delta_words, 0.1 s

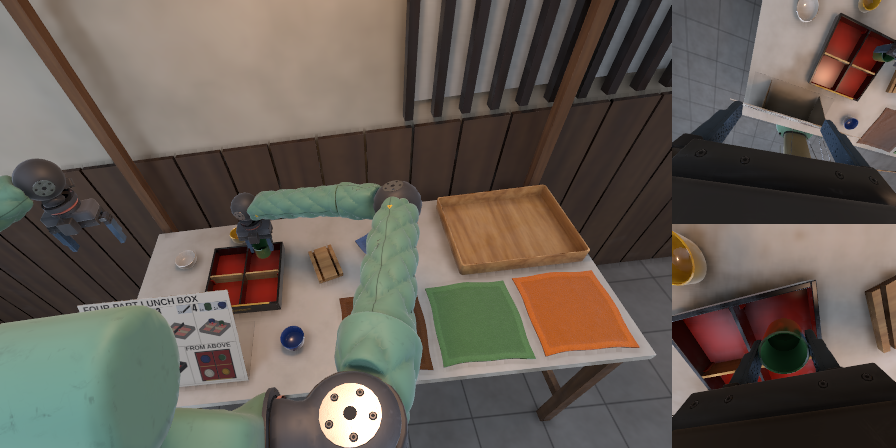R -367 982 798, 0 100 0, 100 0 4, 57. L -675 648 582, 0 100 0, 99 0 16, 110. Base. Camera 1878, -8 74 67, 99 10 0

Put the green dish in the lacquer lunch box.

R left 6 down 37 near 4 tipaway 0 close 4 L right 0 tipaway 0 B500500500
